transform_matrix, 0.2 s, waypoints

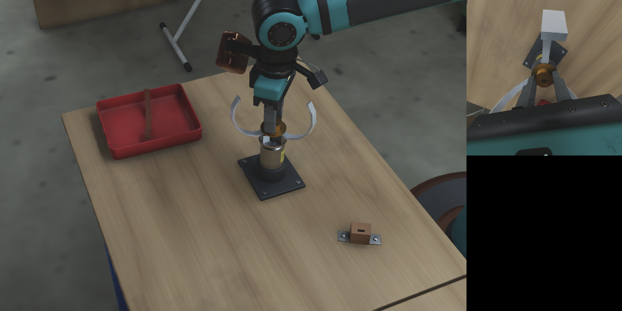R 593 -91 150, 0 0 -100, 58 82 0, 31. Camera 906 810 988, -18 -69 -70, -97 25 0
matrix: -0.818 0.575 -0.002 0.593 0.575 0.818 -0.002 -0.091 0.001 -0.003 -1.000 0.150; gripper: 0.031

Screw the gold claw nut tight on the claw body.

matrix: -0.813 0.583 -0.002 0.593 0.583 0.813 -0.001 -0.091 0.001 -0.002 -1.000 0.150; gripper: 0.044
